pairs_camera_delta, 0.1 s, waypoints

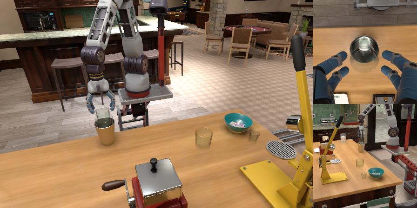R -261 18 945, 2 88 47, 96 -15 24, 71, tips 19 -43 146, 18 43 146, -18 44 147, -18 -44 146. Base. Camera 673, -2 -88 -48

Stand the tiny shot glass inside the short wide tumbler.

position x=+9 y=-16 z=-9 rotation rx=+0.3 ry=+0.0 rz=-0.1 grip=-2 thumb thumb_x=+0 thumb_y=+2 thumb_z=+0 index index_x=+0 index_y=-2 index_z=+0 middle middle_x=+0 middle_y=-2 middle_z=+0 ring ring_x=+0 ring_y=+2 ring_z=+0 | base forward=+0 left=+0 turn_left=+0.0
